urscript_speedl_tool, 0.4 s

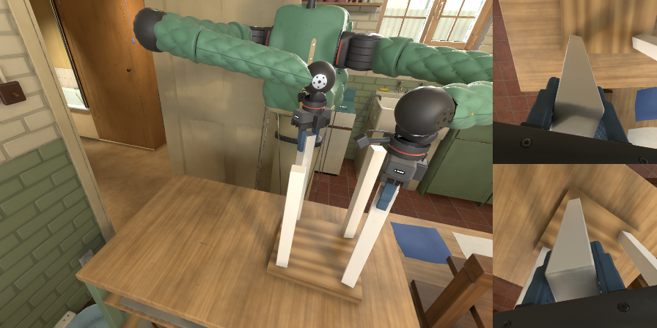R 202 348 677, 0 100 0, 90 0 44, 36. L 325 347 422, 0 100 1, 54 0 84, 35. Camera 700, 2 53 85, 100 -3 0

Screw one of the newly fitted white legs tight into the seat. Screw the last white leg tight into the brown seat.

speedl(in_tool([-0.001, 0.002, 0.000, 0.00, 0.01, 1.94]), a=5) # right
rq_move(196) # right
speedl(in_tool([0.001, 0.000, 0.000, 0.00, -0.01, 1.94]), a=5) # left
rq_move(196) # left
